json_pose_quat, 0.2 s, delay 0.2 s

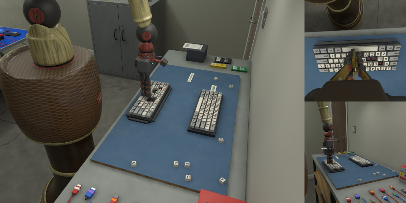R 405 48 59, -1 -1 -100, 23 97 -1, 0. Base. Camera 532 -876 657, -9 82 -57, 99 11 0
{"arm": {"position": [0.405, 0.048, 0.059], "rotation": [0.004, -0.117, -0.993, 0.004], "gripper": 0.000}, "base": [0.000, 0.000, 0.000]}

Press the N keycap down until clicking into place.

{"arm": {"position": [0.407, 0.031, 0.072], "rotation": [0.000, -0.191, -0.982, 0.000], "gripper": 0.028}}
